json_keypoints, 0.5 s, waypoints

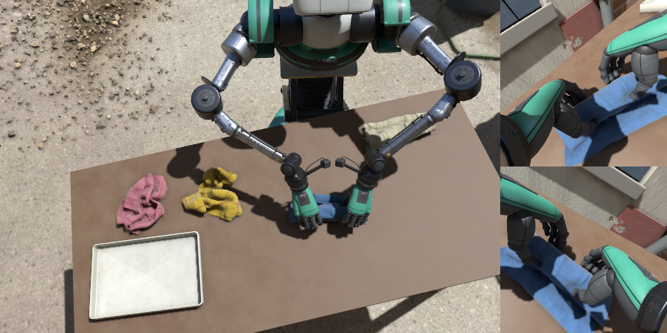R 584 -40 830, 1 24 -97, 98 19 6, 51, tips 15 14 124, 21 80 125, 4 80 125, -13 79 121, -28 80 109. L 581 55 832, 2 -24 -97, -99 16 -6, 51, tips 15 -14 124, 21 -81 125, 4 -80 125, -13 -79 122, -27 -82 109. Base. Camera 1014 -164 2154, -42 -7 -91, 0 100 -7
{"right": {"points": [582.0, -68.9, 946.7, 548.7, -46.9, 828.0, 618.8, -33.6, 832.3], "thumb": [14.8, 13.7, 124.2], "index": [20.8, 80.3, 125.2], "middle": [4.0, 80.0, 125.2], "ring": [-13.0, 78.8, 121.4], "little": [-27.8, 79.9, 109.5]}, "left": {"points": [579.5, 84.7, 947.9, 546.3, 61.1, 829.6, 616.4, 49.6, 833.6], "thumb": [14.8, -14.1, 124.3], "index": [20.9, -80.5, 124.9], "middle": [4.0, -79.9, 124.9], "ring": [-12.7, -79.3, 121.8], "little": [-27.2, -81.8, 109.1]}, "base": [0.0, 0.0, 0.000]}

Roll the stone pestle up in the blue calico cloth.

{"right": {"points": [590.3, -68.7, 957.1, 565.1, -45.7, 836.8, 633.5, -32.5, 845.5], "thumb": [15.3, 13.5, 124.1], "index": [20.8, 79.3, 125.2], "middle": [4.2, 79.9, 125.1], "ring": [-12.9, 79.4, 121.2], "little": [-27.9, 81.6, 109.0]}, "left": {"points": [588.1, 84.3, 959.3, 562.6, 61.4, 839.0, 631.8, 50.5, 847.1], "thumb": [15.1, -14.4, 124.2], "index": [20.9, -80.5, 125.1], "middle": [4.0, -79.9, 124.6], "ring": [-12.8, -80.0, 121.9], "little": [-27.1, -82.3, 109.1]}}
